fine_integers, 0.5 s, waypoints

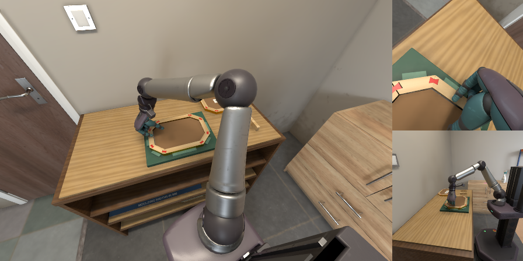R 529 65 71, -5 -33 -94, 16 93 -34, 43, tips 8 -8 124, 17 54 125, 6 45 62, -10 43 56, -21 42 51. Base. Camera 12 114 603, 59 -34 -73, -49 -87 0
52858,6527,7143,-2595,-30599,5294,4303,845,-827,12355,1683,5438,12497,631,4514,6231,-972,4255,5589,-2143,4163,5076,0,0,0

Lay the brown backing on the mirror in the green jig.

53111,8237,10563,-2598,-30600,5287,4547,839,-1122,12220,1677,5328,12451,628,4520,6229,-991,4201,5637,-2168,4158,5082,0,-7,0
